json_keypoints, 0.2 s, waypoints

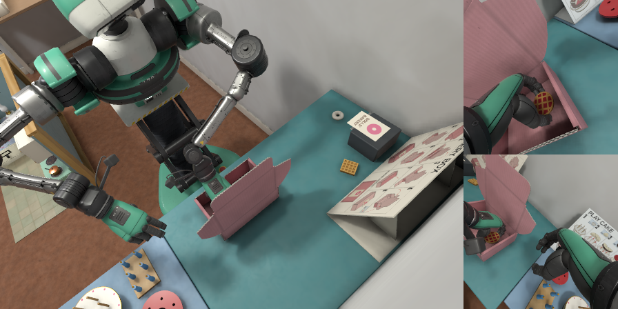R 506 -241 943, 0 18 -98, 94 34 6, 32, tips 15 24 124, 23 70 125, 6 70 126, -10 40 66, -21 39 60. L 515 -56 779, 1 0 -100, -100 0 -1, 50, tips 15 -11 125, 24 -76 126, 7 -76 125, -10 -43 57, -22 -41 52. Camera 921 -145 1633, -53 23 -82, 60 78 -17
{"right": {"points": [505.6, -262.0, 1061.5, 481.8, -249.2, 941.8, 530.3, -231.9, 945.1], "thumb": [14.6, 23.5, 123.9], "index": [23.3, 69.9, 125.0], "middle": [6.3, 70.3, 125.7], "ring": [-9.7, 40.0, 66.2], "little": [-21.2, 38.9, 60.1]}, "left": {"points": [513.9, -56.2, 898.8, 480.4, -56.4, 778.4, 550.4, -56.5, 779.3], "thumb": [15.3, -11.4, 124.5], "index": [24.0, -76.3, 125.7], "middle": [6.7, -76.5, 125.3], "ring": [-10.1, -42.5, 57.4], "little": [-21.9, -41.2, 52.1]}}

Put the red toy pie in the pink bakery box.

{"right": {"points": [505.5, -261.6, 1061.8, 481.6, -249.0, 942.1, 530.3, -231.5, 945.4], "thumb": [14.5, 23.8, 123.9], "index": [23.4, 70.4, 125.0], "ring": [-9.7, 40.1, 65.9], "little": [-21.2, 39.2, 59.3]}, "left": {"points": [513.6, -55.0, 880.2, 488.1, -55.4, 759.8, 542.9, -55.5, 760.7], "thumb": [14.3, -20.4, 123.5], "index": [23.3, -71.8, 125.0], "middle": [6.6, -72.9, 124.5], "ring": [-10.2, -42.6, 57.3], "little": [-21.0, -40.5, 51.8]}}
